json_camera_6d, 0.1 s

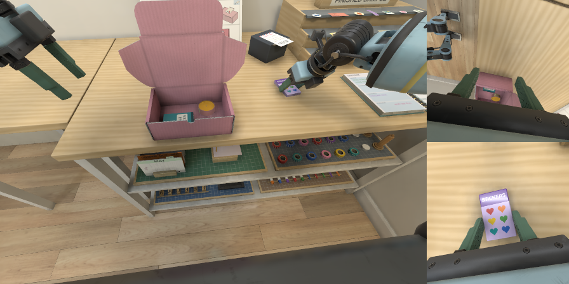R 267 -192 572, -14 13 98, 96 -22 17, 54. L -307 -129 354, 29 56 78, -11 -79 60, 70. Base. Camera 1162, 0 -60 -80
{"right": {"position": [0.267, -0.192, 0.572], "rotation": [-0.241, -0.966, 0.090, 0.960, -0.224, 0.168], "gripper": 0.054}, "left": {"position": [-0.307, -0.129, 0.354], "rotation": [-0.951, 0.262, 0.163, -0.114, -0.789, 0.604], "gripper": 0.070}, "base": [0.000, 0.000, 0.000]}

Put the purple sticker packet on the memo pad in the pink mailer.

{"right": {"position": [0.267, -0.202, 0.559], "rotation": [-0.241, -0.967, 0.089, 0.960, -0.224, 0.167], "gripper": 0.052}, "left": {"position": [-0.307, -0.129, 0.354], "rotation": [-0.951, 0.262, 0.163, -0.114, -0.789, 0.604], "gripper": 0.070}, "base": [0.000, 0.000, 0.000]}
